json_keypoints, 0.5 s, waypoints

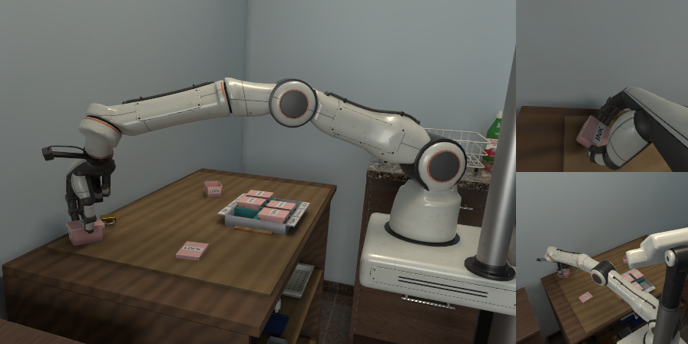R 872 214 64, -1 0 -100, 82 -57 -1, 57, tips 21 26 177, 34 105 178, 9 104 178, -14 57 93, -30 55 84. Base. Camera 153 1012 459, 30 -92 -25, -95 -32 4
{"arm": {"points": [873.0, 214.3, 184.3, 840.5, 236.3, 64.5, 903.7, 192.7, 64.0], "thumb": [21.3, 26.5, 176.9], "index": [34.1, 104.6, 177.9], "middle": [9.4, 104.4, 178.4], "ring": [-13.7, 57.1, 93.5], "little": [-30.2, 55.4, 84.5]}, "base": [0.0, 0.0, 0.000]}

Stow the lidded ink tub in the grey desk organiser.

{"arm": {"points": [872.9, 214.6, 182.0, 847.9, 231.3, 62.2, 896.0, 198.2, 61.8], "thumb": [25.3, 70.1, 164.4], "index": [31.7, 82.3, 173.0], "middle": [7.9, 83.2, 170.9], "ring": [-13.7, 57.1, 86.4], "little": [-29.3, 57.0, 77.9]}}
